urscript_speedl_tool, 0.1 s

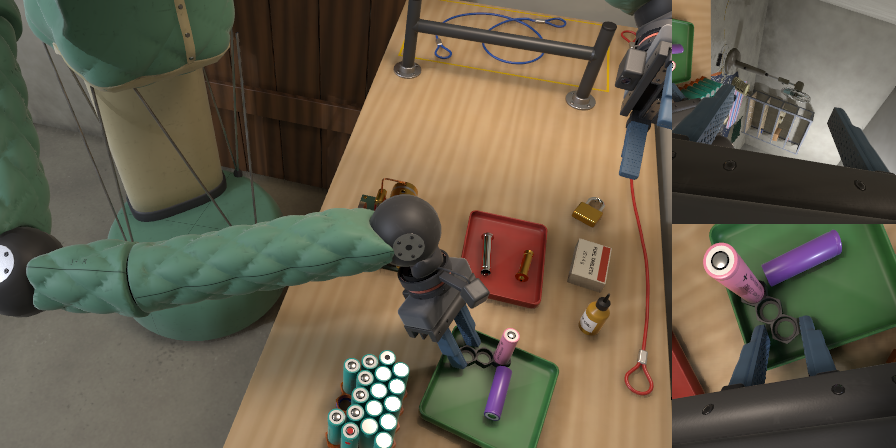R 180 756 407, 44 83 -33, -58 -1 -81, 31. L 342 455 494, -35 25 -90, -5 -97 -25, 92. Camera 777, 0 77 64, 100 0 0

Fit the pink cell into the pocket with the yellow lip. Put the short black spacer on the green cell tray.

speedl(in_tool([0.031, 0.006, -0.096, 0.00, 0.00, 0.00]), a=5) # right
rq_move(184) # right
speedl(in_tool([0.000, 0.000, 0.000, 0.00, 0.00, 0.00]), a=5) # left
rq_move(41) # left
